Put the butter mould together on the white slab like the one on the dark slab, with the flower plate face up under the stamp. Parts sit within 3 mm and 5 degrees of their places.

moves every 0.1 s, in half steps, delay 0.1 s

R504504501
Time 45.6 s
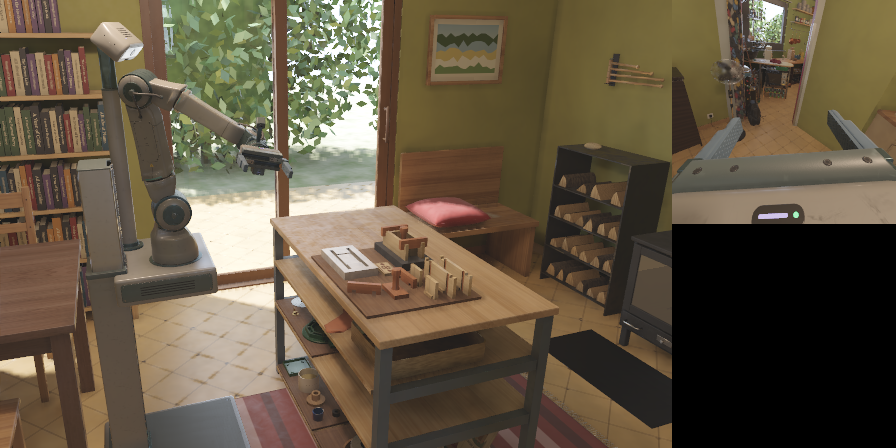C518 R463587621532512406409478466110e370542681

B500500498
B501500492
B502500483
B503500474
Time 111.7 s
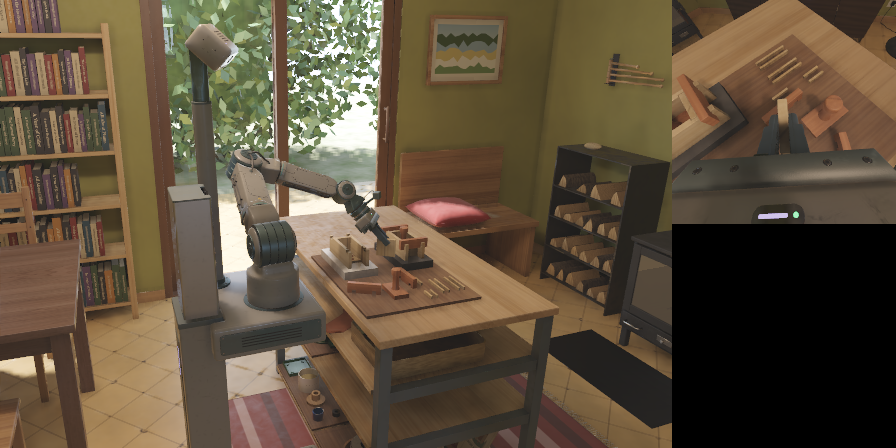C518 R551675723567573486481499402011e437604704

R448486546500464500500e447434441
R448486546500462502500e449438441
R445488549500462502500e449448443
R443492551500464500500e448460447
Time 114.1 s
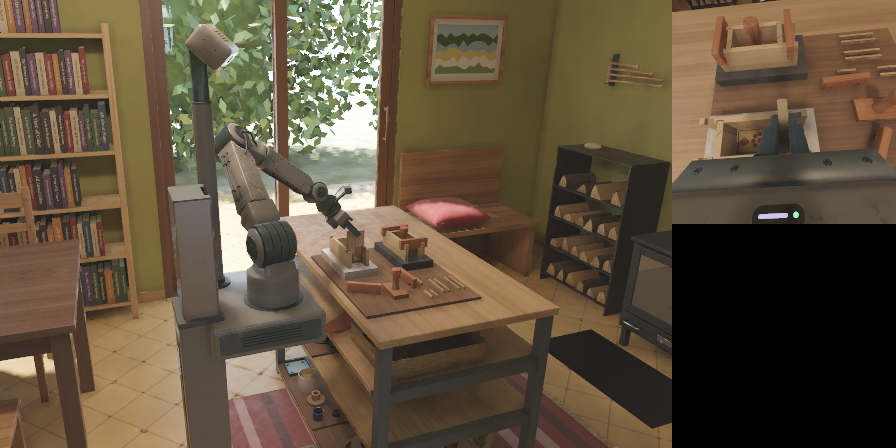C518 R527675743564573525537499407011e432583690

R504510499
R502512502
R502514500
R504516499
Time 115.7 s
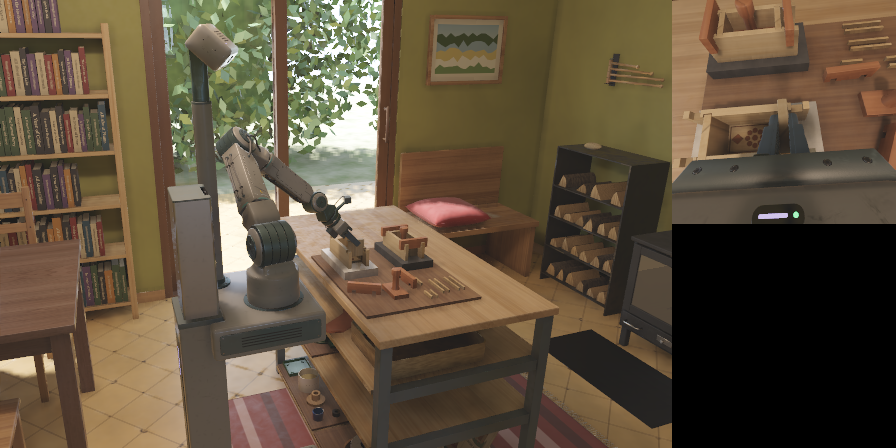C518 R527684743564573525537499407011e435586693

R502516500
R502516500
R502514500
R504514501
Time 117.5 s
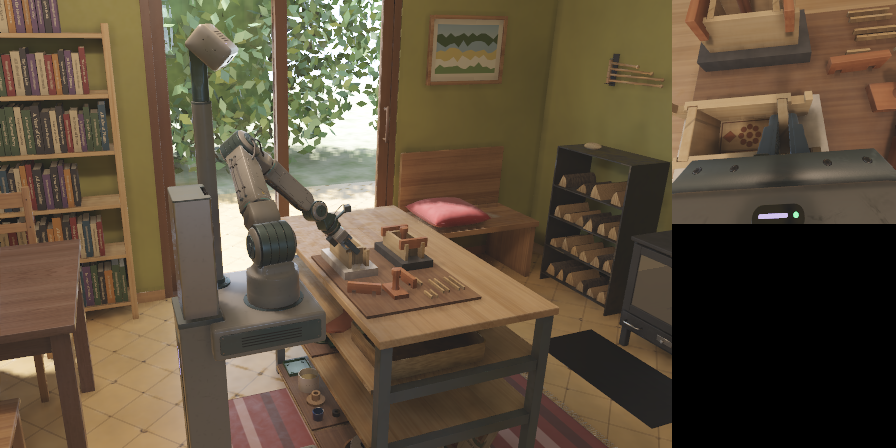C518 R526691743564573525537499407012e437590697

hold
R502498500
R502478500
R503458495500502500507
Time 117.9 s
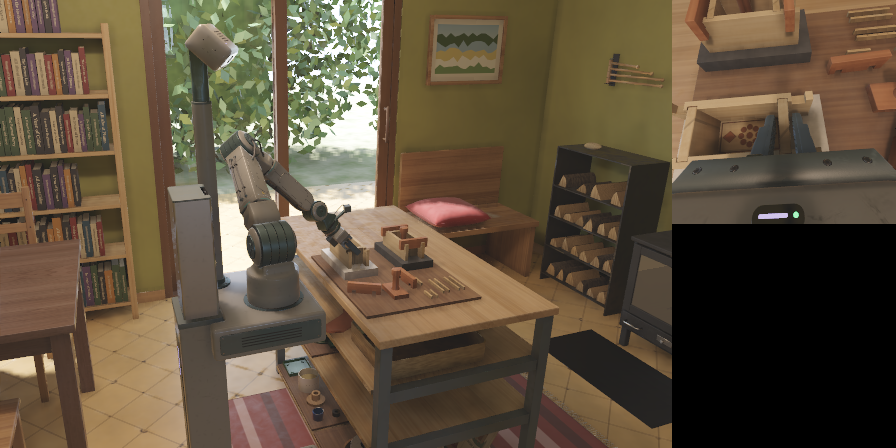C518 R527691743564573525537499407021e437590696

R505454479500508500500
R508462460500514500514
R512486431500522500500
R516510407500530500500e442512474
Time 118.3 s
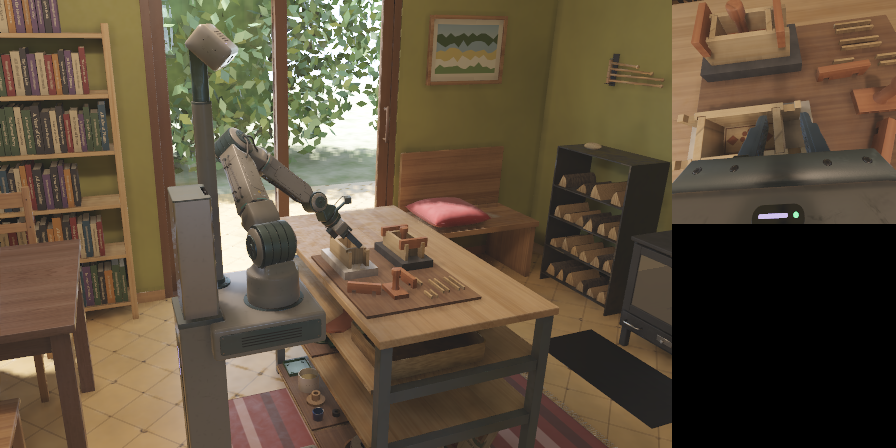C518 R527682739565573522532499405042e431587692

R519528396498534500500e445524484
R521534396498536500500e446534492
R519538396500534500500e451538495
R515538399500534500500e461534496
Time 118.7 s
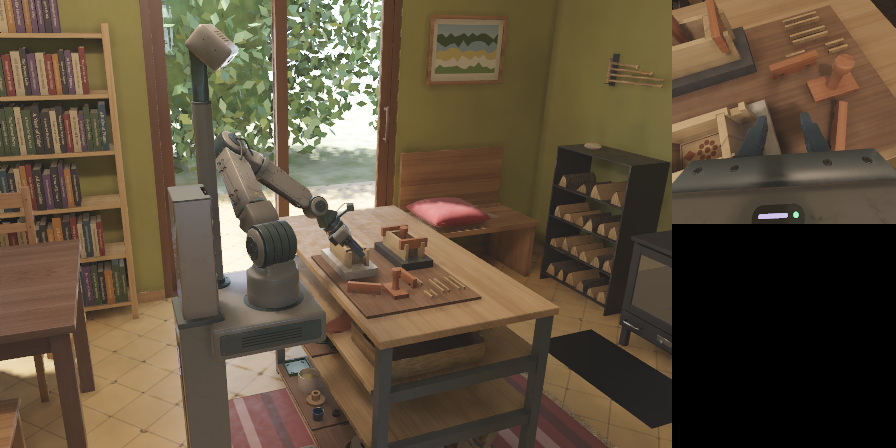C518 R530685719568573506510499400042e427590692

R513538411498528500500e467526497
R512536430498522500500e473520496
R509532454498514500500e475518496
R508528473500510500500e473516494
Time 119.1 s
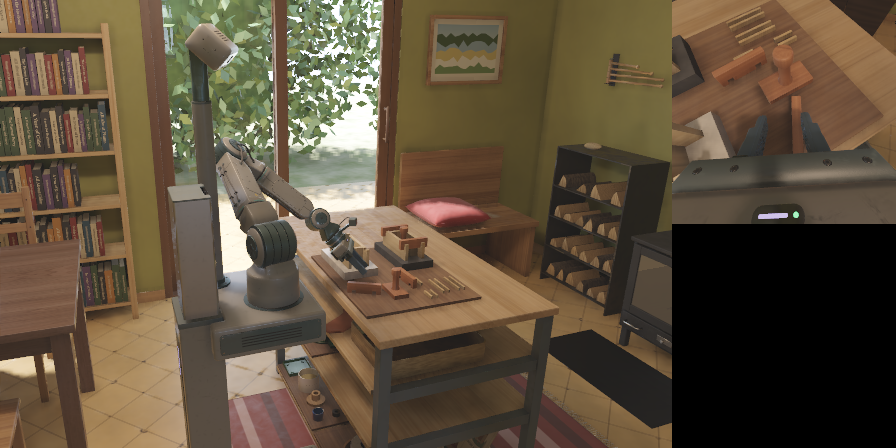C518 R532692700568573492489499401042e428595696

R504518489
hold
R502504500
hold
R502506500
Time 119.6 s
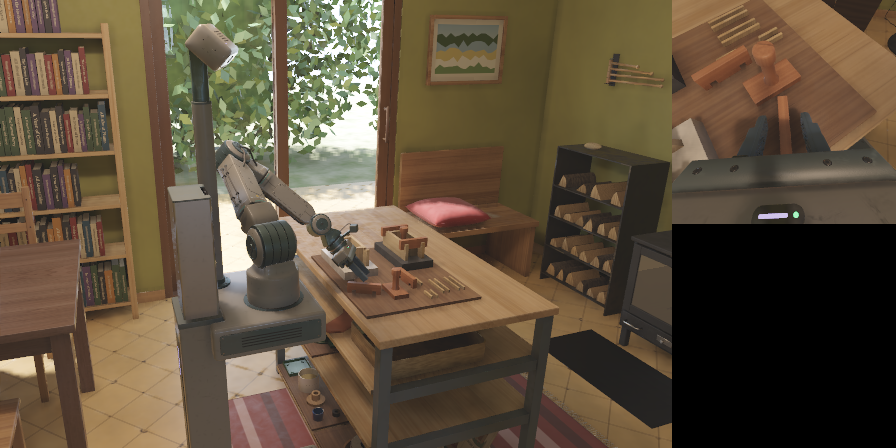C518 R533695696568573489485499401042e429597697

R504518501
R505530503498500500500
R505536503
R502532502
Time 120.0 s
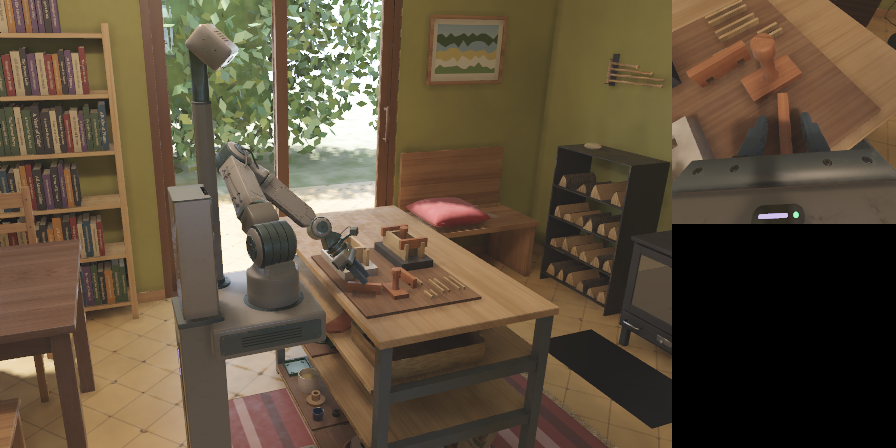C518 R533699697568573488485498401042e430599699

R502524498
R502516500
R502510500
hold
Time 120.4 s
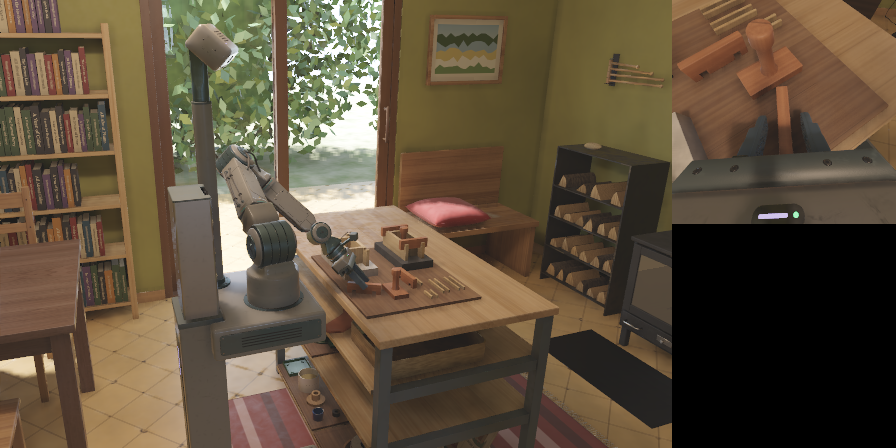C518 R533703697568573488485498401042e432601700

R504504499
R504504499500500500460
R502504502500500500460
R502504500500500500469
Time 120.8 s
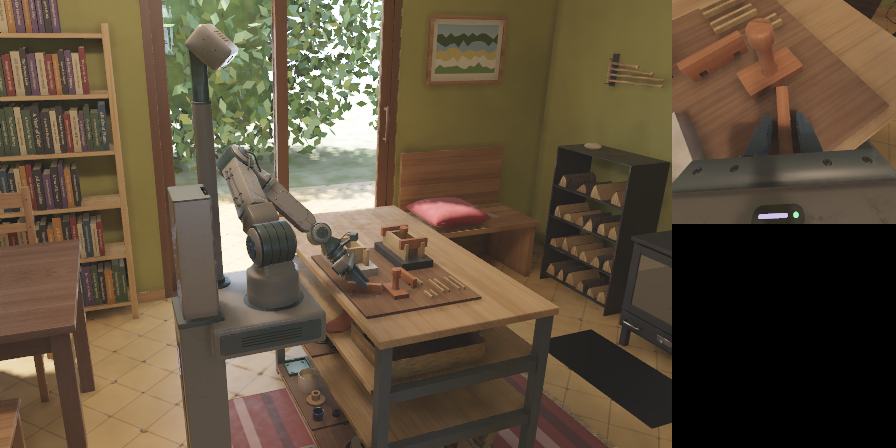C518 R533703697568573488485498401017e432601701

hold
hold
hold
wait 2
R502494500
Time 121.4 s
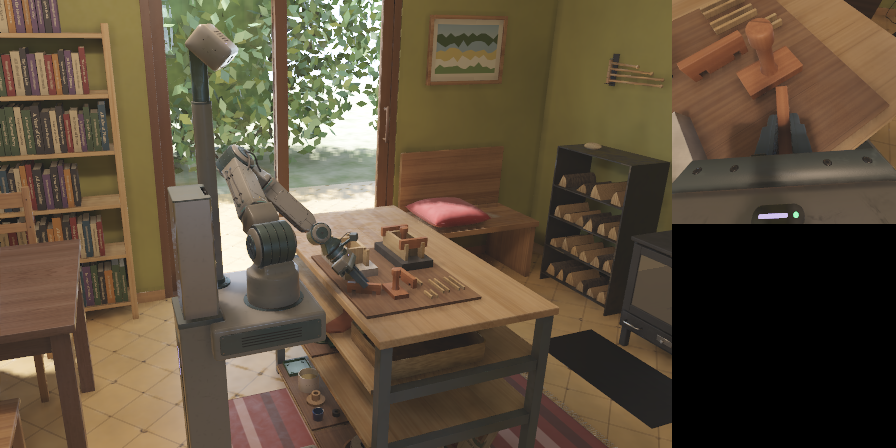C518 R533703697568573489485499401015e432601701

R503482504500498500500
R500468516500492500500
R499458535500486500500
R497450559500478500500
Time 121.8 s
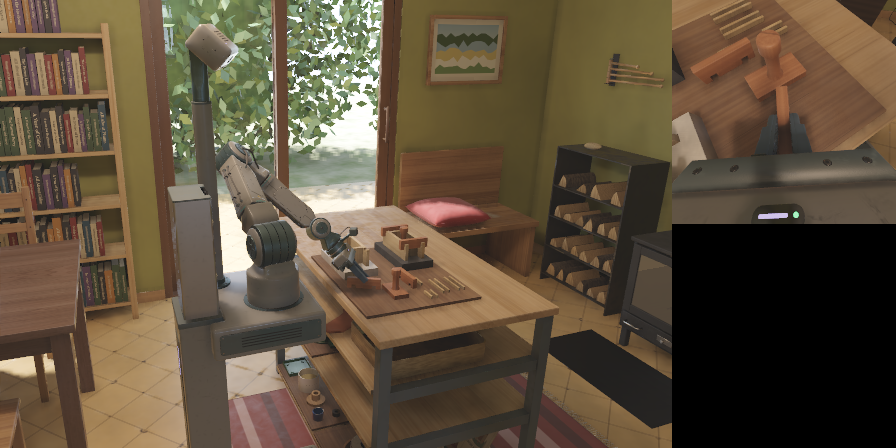C518 R533697699568572491489499401015e431599699

R494446580500472500500
R493446590500468500500
R493448592500464500500
R494448594500464500500
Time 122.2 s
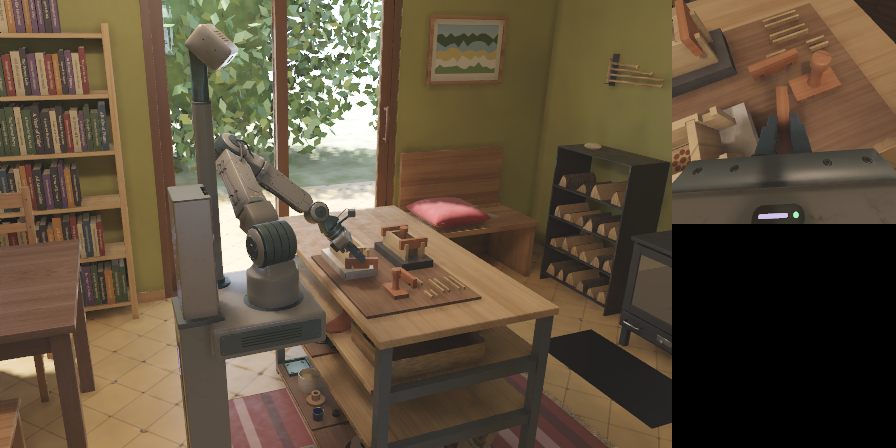C518 R531684718568572508513499401015e428588692

R491452592500466500500
R492468584500472500500
R494486570500478500500
R499506547500486500500
